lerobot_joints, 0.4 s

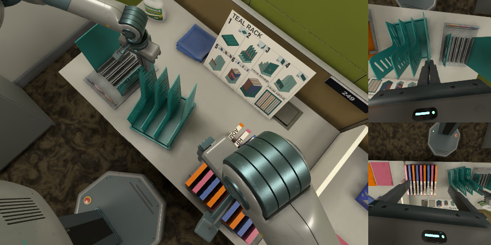R joints 95 37 -62 117 -71 115 -95, 491 -180 608, 0 0 -100, 0 100 0, 128. L joints 86 50 -104 103 -97 74 75, 591 303 281, 0 0 -100, -36 93 0, 4. Torso joints 904. Camera 413 -141 1139, 17 21 -96, 77 -63 0
{"right_j1.pos": 95.1, "right_j2.pos": 37.4, "right_j3.pos": -62.3, "right_j4.pos": 116.8, "right_j5.pos": -71.2, "right_j6.pos": 115.1, "right_j7.pos": -95.4, "right_grip.pos": 100, "left_j1.pos": 85.9, "left_j2.pos": 49.5, "left_j3.pos": -104.1, "left_j4.pos": 102.6, "left_j5.pos": -96.9, "left_j6.pos": 73.7, "left_j7.pos": 75.4, "left_grip.pos": 3, "t1.pos": 904.2}

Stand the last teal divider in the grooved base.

{"right_j1.pos": 95.1, "right_j2.pos": 37.4, "right_j3.pos": -62.3, "right_j4.pos": 116.8, "right_j5.pos": -71.3, "right_j6.pos": 115.1, "right_j7.pos": -95.4, "right_grip.pos": 100, "left_j1.pos": 85.7, "left_j2.pos": 49.6, "left_j3.pos": -104.2, "left_j4.pos": 102.6, "left_j5.pos": -97.0, "left_j6.pos": 73.6, "left_j7.pos": 75.3, "left_grip.pos": 0, "t1.pos": 904.2}
